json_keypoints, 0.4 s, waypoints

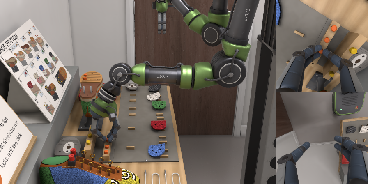R 304 -489 244, 0 0 -100, 3 100 0, 65, tips 0 -41 146, 12 40 146, -12 40 146. L 537 216 47, -4 -2 -100, 93 37 -4, 3, tips 0 10 145, 12 -8 147, -12 -11 147. Base. Camera 424 1307 710, 0 -91 -41, -100 1 -1
{"right": {"points": [303.6, -489.0, 364.5, 302.3, -531.7, 244.6, 305.0, -447.1, 244.3], "thumb": [0.0, -41.3, 145.7], "index": [11.5, 40.5, 146.5], "middle": [-11.5, 40.3, 146.5]}, "left": {"points": [541.9, 218.1, 166.5, 547.8, 220.4, 46.1, 526.5, 211.9, 47.1], "thumb": [0.0, 10.3, 145.4], "index": [11.5, -8.2, 146.8], "middle": [-11.5, -11.1, 146.8]}, "base": [0.0, 0.0, 0.000]}

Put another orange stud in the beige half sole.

{"right": {"points": [303.3, -489.3, 364.3, 302.1, -531.6, 244.4, 304.8, -447.6, 244.2], "thumb": [0.0, -41.2, 145.8], "index": [11.5, 40.4, 146.5], "middle": [-11.5, 40.7, 146.5]}, "left": {"points": [542.0, 217.9, 168.6, 546.4, 219.7, 48.3, 527.8, 212.3, 49.1], "thumb": [0.0, 6.4, 143.8], "index": [11.5, -5.2, 145.8], "middle": [-11.5, -7.8, 145.9]}, "base": [-0.1, 0.0, 0.000]}
